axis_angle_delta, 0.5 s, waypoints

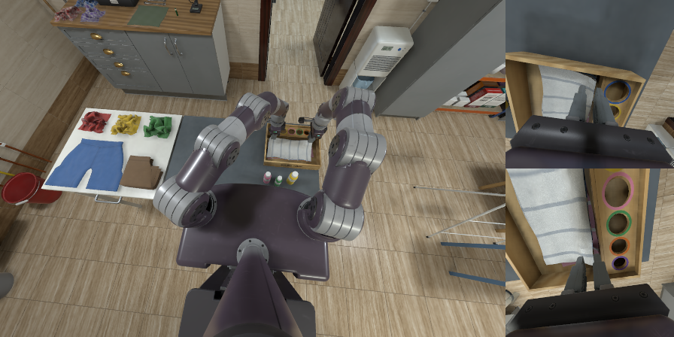R 520 -270 898, -1 0 -100, 100 1 -1, 17. L 520 -63 899, 1 1 -100, 100 -1 1, 17. Base. Camera 0 3 1712, 36 4 -93, 9 -100 0

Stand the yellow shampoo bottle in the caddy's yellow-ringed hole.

right position: -0.3 0.7 5.0; rotation: 0.98 -0.20 0.04 0.1; gripper: 2.8
left position: -0.2 0.7 5.0; rotation: -0.14 0.99 0.02 0.4; gripper: 2.8
base: 0.0 0.0 0.0
